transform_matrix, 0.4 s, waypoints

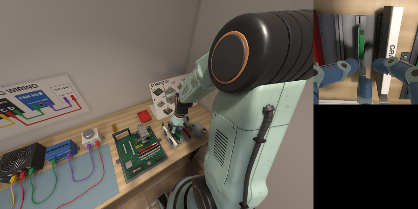R 312 -109 110, 1 2 -100, 46 89 2, 23, tips 0 -20 146, 17 10 146, -17 10 146. Base. Camera 43 172 697, 63 -33 -70, -47 -88 0
matrix: -0.888 0.460 0.011 0.312 0.461 0.887 0.017 -0.109 -0.002 0.020 -1.000 0.110; gripper: 0.023; thumb: 0.000 -0.020 0.146; index: 0.017 0.010 0.146; middle: -0.017 0.010 0.146
base: 0.000 0.000 0.000

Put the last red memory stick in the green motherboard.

matrix: -1.000 -0.004 -0.003 0.310 -0.004 1.000 -0.009 -0.201 0.003 -0.009 -1.000 0.076
